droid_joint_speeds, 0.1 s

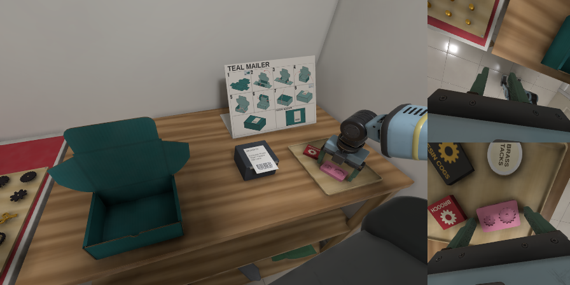R joints 103 82 -105 86 80 -64 82, 415 -616 823, 4 -15 -99, -96 -29 1, 99. L joints 97 71 -80 126 76 -85 56, 419 321 934, 15 0 -99, 0 -100 0, 41. Torso joints 442. Base. Head -24 42. Camera 170 -34 1361, 68 -30 -67, -41 -91 0

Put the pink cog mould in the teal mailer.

[-0.01, 0.00, 0.00, 0.01, 0.00, 0.01, 0.01, 0.13, 0.00, 0.00, 0.00, 0.00, 0.00, 0.00, 0.00, 0.63, 0.000, 0.000, 0.000, 0.00, 0.00, 0.00]
